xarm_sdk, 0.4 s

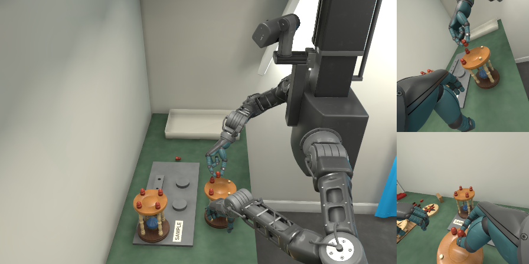R 366 14 233, -17 61 -77, 99 13 -11, 4, tips 14 34 124, 16 62 125, 7 45 62, -10 43 55. L 348 218 176, 0 -1 -100, -57 82 -1, 66, tips 15 -7 124, 21 -87 126, 4 -88 125, -12 -88 122. Base. Camera 373 1136 1184, 5 -83 -56, -100 -5 -1
right.set_servo_cartesian([365.7, 14.1, 233.1, -172.0, -38.8, 92.4])
right.set_gripper_position(35)
right.move_thumb(14.4, 34.3, 123.6)
right.move_index(16.4, 61.5, 125.1)
right.move_middle(6.9, 45.0, 62.5)
right.move_ring(-10.2, 43.0, 55.5)
left.set_servo_cartesian([347.6, 218.1, 176.3, -179.4, -0.3, -145.1])
left.set_gripper_position(583)
left.move_thumb(15.1, -6.6, 124.3)
left.move_index(20.7, -87.1, 125.6)
left.move_middle(4.3, -87.6, 124.9)
left.move_ring(-12.4, -87.8, 121.7)
base.move(0.0, 0.0, 0.0)

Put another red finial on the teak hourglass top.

right.set_servo_cartesian([322.2, 59.1, 205.7, -180.5, -51.2, 105.1])
right.set_gripper_position(0)
right.move_thumb(18.6, 64.6, 109.1)
right.move_index(21.4, 31.5, 110.0)
right.move_middle(6.9, 45.0, 62.4)
right.move_ring(-10.2, 42.6, 55.8)
left.set_servo_cartesian([347.2, 218.2, 176.2, -179.3, -0.4, -145.0])
left.set_gripper_position(588)
left.move_thumb(15.0, -5.9, 123.9)
left.move_index(21.5, -87.1, 125.5)
left.move_middle(4.3, -87.8, 124.9)
left.move_ring(-12.4, -87.6, 121.7)
